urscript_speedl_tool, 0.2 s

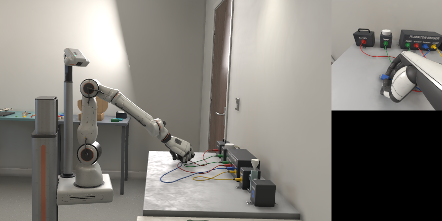R 119 500 1939, 12 86 49, 97 0 -23, 2, tips 25 48 154, 26 82 156, 9 61 94, -14 58 84, -30 58 76. Base. Camera 507, 0 11 99, 100 -3 0

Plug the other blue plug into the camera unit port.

speedl(in_tool([0.018, -0.093, -0.118, -0.13, 0.01, 0.25]), a=5)
rq_move(255)
set_thumb([-0.002, -0.019, 0.015])
set_index([-0.003, 0.016, 0.014])
set_middle([0.000, 0.006, -0.012])
set_ring([0.000, 0.004, -0.011])
set_little([-0.003, 0.005, -0.009])
set_base([0.000, 0.000, 0.00])
